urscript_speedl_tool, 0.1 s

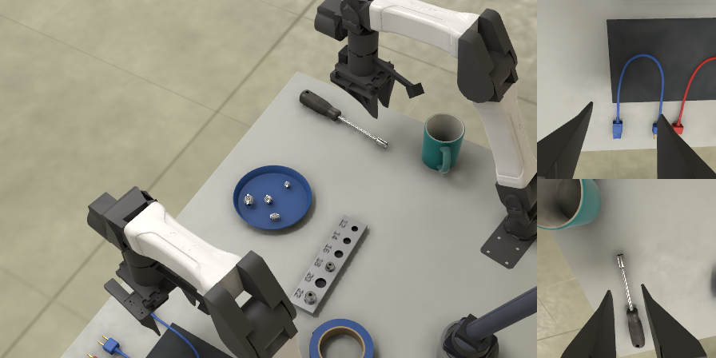R 160 1157 1049, 3 100 -2, -64 0 -77, 34. L -222 1163 604, 0 100 -3, -71 -3 -71, 75. Camera 1282, -4 80 60, 100 6 0

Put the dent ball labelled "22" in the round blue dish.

speedl(in_tool([0.048, 0.176, 0.016, 0.00, -0.16, -0.57]), a=5) # right
rq_move(138) # right
speedl(in_tool([0.000, 0.000, 0.000, 0.00, 0.00, 0.00]), a=5) # left
rq_move(0) # left
